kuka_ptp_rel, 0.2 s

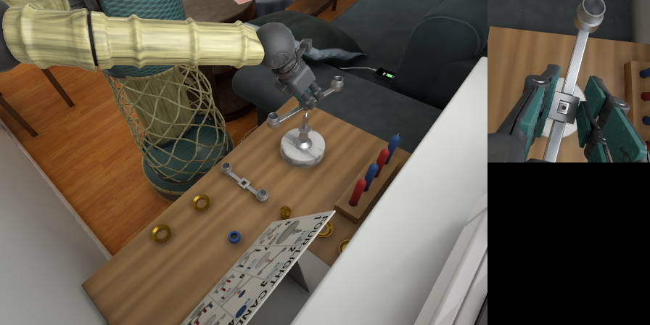R joints 109 22 67 98 119 43 -24, 737 159 227, 3 53 -85, 100 -5 0, 29. Torso joints 579. Base. Camera 1131 -318 752, -51 32 -80, 62 78 -9

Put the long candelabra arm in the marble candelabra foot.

PTP_REL {A1 -1.66, A2 -0.08, A3 0.74, A4 -0.84, A5 0.57, A6 1.20, A7 -3.70}
GRIP(20.2)
